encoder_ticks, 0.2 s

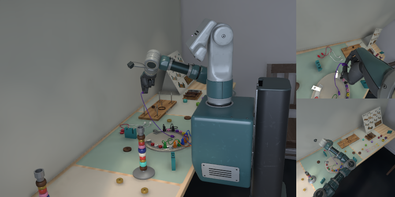R joints 82 83 -62 101 58 -94 70, 493 -504 240, 7 4 -100, 53 -84 0, 0, tips 19 36 106, 19 57 108, 7 45 62, -10 43 56, -22 42 50. Torso joints 625. Base. Camera -61 842 699, 35 -88 -32, -93 -35 -6
2978,2997,1346,3200,2706,976,2841,0,19,36,106,19,57,108,7,45,62,-10,43,56,-22,42,50,625,0,0,2048

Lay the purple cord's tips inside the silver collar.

2926,2992,1320,3219,2672,998,2959,0,21,58,90,24,34,89,7,45,62,-10,43,55,-22,42,50,625,0,0,2048
